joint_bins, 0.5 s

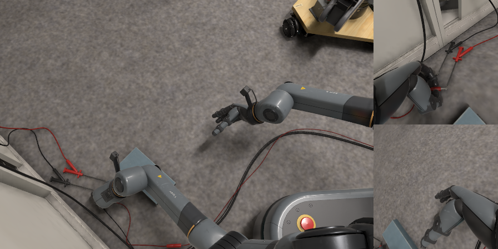R joints 60 -7 -82 34 -97 33 -90, 474 302 133, -31 79 -52, 70 -19 -69, 96, tips 17 -13 122, 29 106 123, 6 107 125, -18 107 121. L joints -3 17 31 60 -17 -55 104, 308 675 5, 29 2 -96, 50 -86 13, 0, tips 17 -32 108, 25 -54 110, 6 -44 68, -13 -42 61. Torso joints 50. Camera 105 436 1074, 37 -4 -93, -6 -100 2

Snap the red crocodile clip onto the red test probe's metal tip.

128 128 128 128 128 128 128 255 128 128 128 128 128 128 128 128 128 128 128 128 128 128 128 128 128 128 128 33 127 135 129 129 117 129 128 128 131 128 129 131 128
